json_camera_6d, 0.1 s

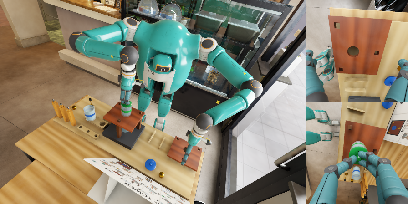R -130 -10 710, -16 73 66, -19 64 -75, 2, tips 0 -9 146, 12 11 146, -12 11 147. L 189 257 784, -16 73 67, -43 56 -71, 126, tips 0 100 127, 12 -100 131, -12 -98 131. Base. Camera 751, 15 -73 -67
{"right": {"position": [-0.130, -0.010, 0.710], "rotation": [0.969, 0.246, -0.032, -0.186, 0.637, -0.748], "gripper": 0.002, "thumb": [0.000, -0.009, 0.146], "index": [0.012, 0.011, 0.146], "middle": [-0.012, 0.011, 0.147]}, "left": {"position": [0.189, 0.257, 0.784], "rotation": [0.890, 0.398, -0.225, -0.429, 0.559, -0.709], "gripper": 0.126, "thumb": [0.000, 0.100, 0.127], "index": [0.012, -0.100, 0.131], "middle": [-0.012, -0.098, 0.131]}, "base": [0.000, 0.000, 0.000]}

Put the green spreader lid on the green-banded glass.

{"right": {"position": [-0.131, -0.005, 0.714], "rotation": [0.969, 0.246, -0.033, -0.187, 0.636, -0.748], "gripper": 0.000, "thumb": [0.000, 0.000, 0.142], "index": [0.012, 0.005, 0.144], "middle": [-0.012, 0.003, 0.144]}, "left": {"position": [0.189, 0.257, 0.784], "rotation": [0.890, 0.398, -0.225, -0.429, 0.559, -0.709], "gripper": 0.126, "thumb": [0.000, 0.100, 0.127], "index": [0.012, -0.100, 0.130], "middle": [-0.012, -0.100, 0.130]}, "base": [0.000, 0.000, 0.000]}
